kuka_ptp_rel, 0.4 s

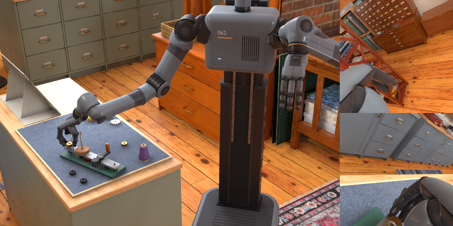R joints 3 24 26 80 -12 -77 67, 415 -668 72, 0 1 -100, -2 -100 -1, 27, tips 17 25 124, 25 68 124, 6 68 125, -13 40 64. L joints 44 64 -19 128 59 -98 53, 564 218 442, 0 1 -100, -100 1 0, 96, tips 17 13 122, 29 -106 123, 6 -107 125, -18 -107 121. Torso joints 719. Base. Camera 1977 252 1094, -85 -26 -45, -27 96 -3

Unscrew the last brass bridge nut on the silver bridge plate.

R: PTP_REL {A1 -0.08, A2 -0.03, A3 0.04, A4 0.14, A5 0.02, A6 -0.03, A7 -0.03}
R: GRIP(19.4)
R: SET_thumb({thumb_x 0.1, thumb_y 4.9, thumb_z 0.0})
R: SET_index({index_x 0.2, index_y -2.6, index_z 0.0})
R: SET_middle({middle_x 0.0, middle_y -3.8, middle_z 0.0})
R: SET_ring({ring_x 0.1, ring_y 0.0, ring_z 2.4})
L: PTP_REL {A1 -0.08, A2 0.06, A3 0.12, A4 0.12, A5 0.05, A6 -0.03, A7 0.03}
SET_base({forward 0.0, left 0.0, turn_left -0.04})
